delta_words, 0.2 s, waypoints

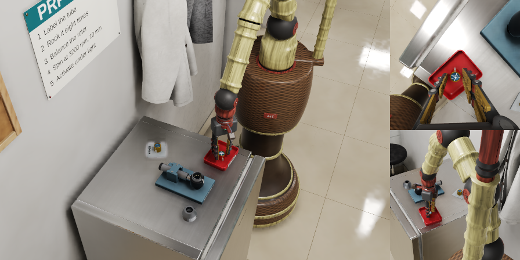R 127 1294 1196, 0 100 1, -95 1 -32, 41. Base. Camera 1336, 1 70 71, 100 -2 0

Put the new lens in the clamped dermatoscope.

R right 0 open 8
